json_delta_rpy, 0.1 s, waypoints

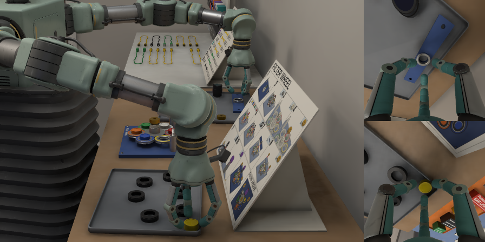R 596 -444 28, 0 0 -100, 34 -94 0, 37, tips 0 -26 146, 23 13 146, -23 13 147. L 622 422 58, 0 0 -100, 40 92 0, 37, tips 0 27 147, 23 -13 146, -22 -13 146. Base. Camera 753 -1381 573, -17 93 -33, 98 19 1

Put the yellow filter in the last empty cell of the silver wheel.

{"right": {"position": {"x": -0.2, "y": 0.2, "z": -0.7}, "rotation": {"roll": 0.0, "pitch": 0.0, "yaw": -0.1}, "index": {"index_x": 0.1, "index_y": 0.0, "index_z": -0.1}, "middle": {"middle_x": -0.4, "middle_y": 0.5, "middle_z": 0.9}}, "left": {"position": {"x": 0.0, "y": 0.0, "z": 0.1}, "thumb": {"thumb_x": 0.0, "thumb_y": 0.2, "thumb_z": 0.1}, "index": {"index_x": -0.4, "index_y": -0.1, "index_z": 0.1}, "middle": {"middle_x": 0.3, "middle_y": -0.2, "middle_z": -0.1}}, "base": {"forward": -0.2, "left": 0.1, "turn_left": 0.0}}
